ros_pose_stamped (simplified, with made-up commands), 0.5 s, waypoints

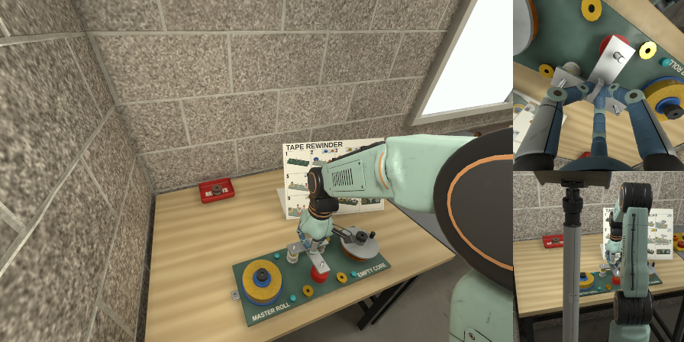R 419 17 74, 0 0 -100, -27 96 0, 5, tips 0 -15 147, 6 6 145, -6 6 145. Base. Camera 65 205 619, 81 -5 -58, -6 -100 0
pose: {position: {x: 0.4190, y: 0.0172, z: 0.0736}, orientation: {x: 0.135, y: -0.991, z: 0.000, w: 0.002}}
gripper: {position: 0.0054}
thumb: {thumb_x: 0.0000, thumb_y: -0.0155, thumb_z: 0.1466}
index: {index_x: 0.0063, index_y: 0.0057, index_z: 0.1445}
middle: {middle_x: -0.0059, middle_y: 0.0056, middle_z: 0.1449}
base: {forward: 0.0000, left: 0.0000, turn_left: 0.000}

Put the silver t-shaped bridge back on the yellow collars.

pose: {position: {x: 0.4189, y: 0.0164, z: 0.0701}, orientation: {x: 0.135, y: -0.991, z: 0.000, w: 0.002}}
gripper: {position: 0.0000}
thumb: {thumb_x: 0.0000, thumb_y: -0.0128, thumb_z: 0.1451}
index: {index_x: 0.0032, index_y: 0.0038, index_z: 0.1430}
middle: {middle_x: -0.0030, middle_y: 0.0037, middle_z: 0.1434}
